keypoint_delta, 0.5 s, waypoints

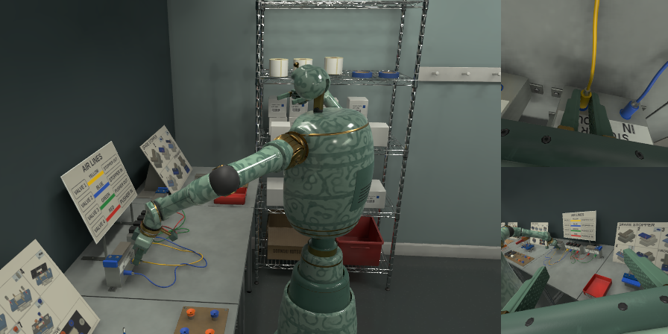R 178 376 2030, -83 16 -53, -54 -1 84, 110. L -392 792 1252, -40 91 3, -8 0 -100, 13. Base. Camera 834, 0 34 94, 100 0 0

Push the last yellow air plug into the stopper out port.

R499501500498499500499500500 L493500499499500515497500489 B500500500
